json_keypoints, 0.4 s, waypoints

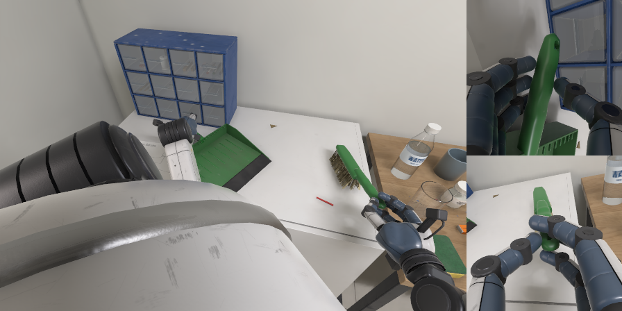R 578 173 887, 57 78 -24, 78 -61 -15, 16, tips 0 -12 143, 23 -6 141, 0 22 147, -23 0 144. L 321 727 839, 39 73 -57, 60 26 75, 22, tips 0 20 144, 23 -18 146, 0 -20 146, -23 -12 146. Camera 120 71 1348, 36 63 -69, 86 -50 0
{"right": {"points": [508.9, 78.5, 915.9, 563.6, 183.6, 889.7, 591.5, 161.7, 884.4], "thumb": [0.0, -11.6, 143.3], "index": [23.0, -6.0, 141.4], "middle": [0.0, 22.0, 146.9], "ring": [-23.0, 0.4, 144.2]}, "left": {"points": [274.7, 639.5, 906.9, 334.1, 732.3, 854.8, 308.7, 721.1, 823.0], "thumb": [0.0, 19.8, 143.8], "index": [23.0, -17.8, 145.9], "middle": [0.0, -20.1, 146.3], "ring": [-23.0, -12.4, 146.3]}}

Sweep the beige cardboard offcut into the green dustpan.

{"right": {"points": [574.9, 128.7, 916.8, 612.7, 239.9, 889.8, 631.4, 230.7, 886.6], "thumb": [0.0, 4.9, 133.8], "index": [23.0, -5.5, 141.4], "middle": [0.0, -3.0, 137.9], "ring": [-23.0, -1.6, 144.2]}, "left": {"points": [274.7, 639.1, 907.3, 330.0, 730.0, 850.0, 313.0, 722.6, 828.8], "thumb": [0.0, 13.1, 141.6], "index": [23.0, -14.5, 144.8], "middle": [0.0, -14.8, 144.7], "ring": [-23.0, -7.3, 144.4]}}
